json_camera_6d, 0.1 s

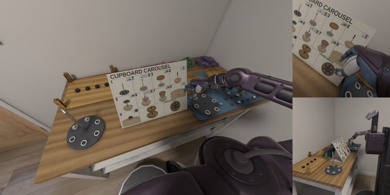R 216 -18 506, -32 69 64, -43 -71 55, 15, tips 13 20 104, 13 59 105, 5 36 62, -9 34 55, -18 33 50. Base. Head -26 49. Camera 528, 0 -66 -75
{"arm": {"position": [0.216, -0.018, 0.506], "rotation": [-0.844, 0.101, -0.527, -0.431, -0.713, 0.554], "gripper": 0.015, "thumb": [0.013, 0.020, 0.104], "index": [0.013, 0.059, 0.105], "middle": [0.005, 0.036, 0.062], "ring": [-0.009, 0.034, 0.055], "little": [-0.018, 0.033, 0.050]}, "base": [0.000, 0.000, 0.000], "head": [-0.462, 0.849]}

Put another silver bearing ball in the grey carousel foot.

{"arm": {"position": [0.273, -0.016, 0.523], "rotation": [-0.916, -0.007, -0.402, -0.265, -0.743, 0.615], "gripper": 0.015, "thumb": [0.013, 0.020, 0.104], "index": [0.013, 0.059, 0.106], "middle": [0.005, 0.036, 0.062], "ring": [-0.009, 0.034, 0.055], "little": [-0.018, 0.033, 0.050]}, "base": [0.000, 0.000, 0.000], "head": [-0.461, 0.849]}
